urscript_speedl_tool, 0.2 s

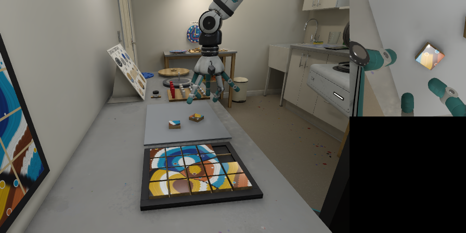R 119 250 733, 0 100 0, -51 0 86, 56, tips 0 -36 146, 113 -37 129, 21 29 146, -21 29 146, -112 -36 130. Camera 364, -2 41 91, 100 4 0

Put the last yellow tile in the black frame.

speedl(in_tool([0.035, 0.056, 0.065, 0.02, -0.02, 1.70]), a=5)
rq_move(165)
set_thumb([0.000, 0.000, 0.000])
set_index([0.000, 0.000, 0.000])
set_middle([0.000, 0.000, 0.000])
set_ring([0.000, 0.000, 0.000])
set_little([0.000, 0.000, 0.000])
